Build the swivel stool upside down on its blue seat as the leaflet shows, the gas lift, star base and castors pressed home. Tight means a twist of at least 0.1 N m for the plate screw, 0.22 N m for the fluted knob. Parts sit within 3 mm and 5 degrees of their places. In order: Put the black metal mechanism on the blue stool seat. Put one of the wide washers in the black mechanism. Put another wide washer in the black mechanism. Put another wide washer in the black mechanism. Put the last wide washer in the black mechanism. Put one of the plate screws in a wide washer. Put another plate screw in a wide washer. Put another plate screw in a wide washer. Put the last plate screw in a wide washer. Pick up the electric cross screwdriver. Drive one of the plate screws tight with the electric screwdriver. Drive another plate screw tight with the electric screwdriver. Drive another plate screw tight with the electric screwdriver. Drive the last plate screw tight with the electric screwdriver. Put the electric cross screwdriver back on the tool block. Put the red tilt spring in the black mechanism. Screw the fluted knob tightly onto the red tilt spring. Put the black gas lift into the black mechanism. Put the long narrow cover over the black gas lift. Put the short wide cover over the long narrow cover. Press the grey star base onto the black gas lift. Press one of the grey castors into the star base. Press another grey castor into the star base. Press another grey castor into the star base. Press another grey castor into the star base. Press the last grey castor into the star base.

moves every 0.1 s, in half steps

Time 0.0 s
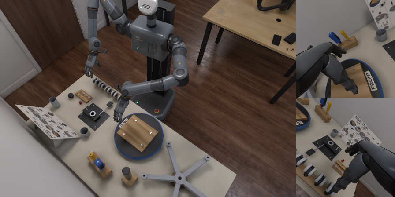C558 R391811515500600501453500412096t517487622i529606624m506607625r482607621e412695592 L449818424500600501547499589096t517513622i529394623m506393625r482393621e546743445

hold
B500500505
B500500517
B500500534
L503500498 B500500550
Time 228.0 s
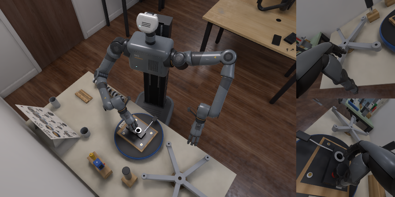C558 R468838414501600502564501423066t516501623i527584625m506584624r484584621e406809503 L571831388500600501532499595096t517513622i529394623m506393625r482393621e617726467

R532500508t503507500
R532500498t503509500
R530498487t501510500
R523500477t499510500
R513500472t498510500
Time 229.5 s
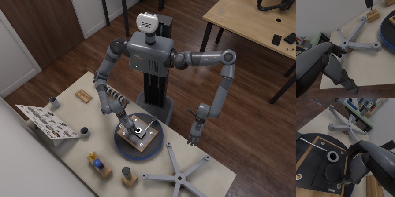C558 R465838407501600502564500423060t511507623i527584625m506584624r484584621e407808497 L571831388500600501532499595096t517513622i529394623m506393625r482393621e617726467

R494500528t504493500
R506500527t505497500 L501500502
R515500526t504501500
R507502529t504504500
R493506533t504506501
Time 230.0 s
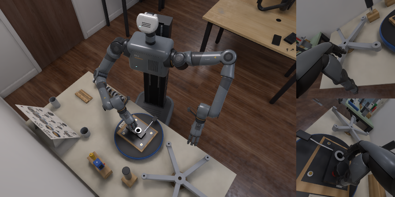C558 R466839415501600502564500423063t517504623i527584625m506584624r484584621e405809503 L571831388499600501532499595096t517513622i529394623m506393625r482393621e617726467

R489504524t502506501
R495502511t500504500 L500498500
Rt499503500
hold
R497500499
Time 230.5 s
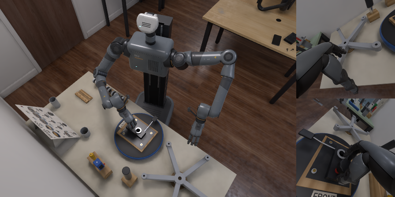C558 R465839417501600502564501423058t517509624i527584625m506584624r484584621e404809507 L571831388499600501532499595096t517513622i529394623m506393625r482393621e617726467

L498500501
Rt500504500i500496500m500496500r500496500
Rt500505500i500495500m500495500r500495500
Rt500505500i500495500m500495500
Rt500504500i500495500m500495500r500495500
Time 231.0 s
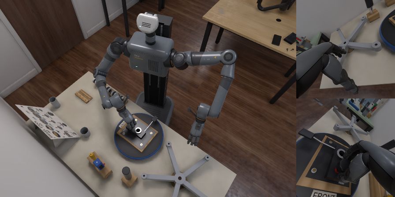C558 R465839417501600502564501423048t517514624i526579625m506579624r485579621e404809507 L571831388499600501532499595096t517513622i529394623m506393625r482393621e617726467

Rt500504500i500495500m500495500r500495500
Rt500504500i500495500m500495500r500494500
Rt500504500i500495500m500495500r501494499
Rt500504500i500495500m500495500r501494499
Rt500499500i500498500m500501500r500494500
